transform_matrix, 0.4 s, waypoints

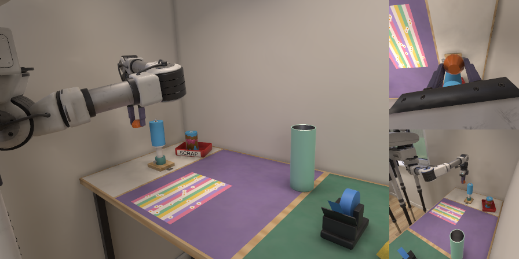R 723 106 1013, 0 0 -100, 8 100 0, 46. Base. Camera -19 -624 1232, 82 52 -25, 52 -85 -7
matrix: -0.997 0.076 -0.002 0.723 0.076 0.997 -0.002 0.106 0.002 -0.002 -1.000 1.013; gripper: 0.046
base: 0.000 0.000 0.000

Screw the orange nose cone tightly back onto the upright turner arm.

matrix: -0.941 -0.337 -0.004 0.774 -0.337 0.941 0.000 0.079 0.004 0.002 -1.000 1.058; gripper: 0.036
